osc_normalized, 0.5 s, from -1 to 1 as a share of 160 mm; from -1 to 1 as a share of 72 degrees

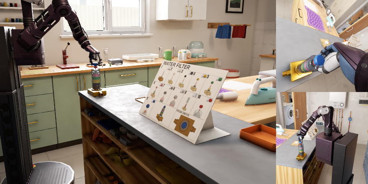R 451 -108 208, -1 0 -100, 91 -42 -1, 29, tips 13 19 104, 20 61 105, 5 60 105, -8 34 52, -18 33 47. Base. Camera 447 -1765 419, 16 96 -24, 99 -17 -1

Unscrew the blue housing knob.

[-0.001, -0.001, 0.000, 0.001, 0.005, 0.754, 0.64, 0.000, 0.000, 0.000, 0.000, 0.000, 0.000, 0.000, -0.007, -0.002, 0.000, 0.000, -0.012, -0.001, 0.004, -0.013, 0.000, 0.000, 0.000]
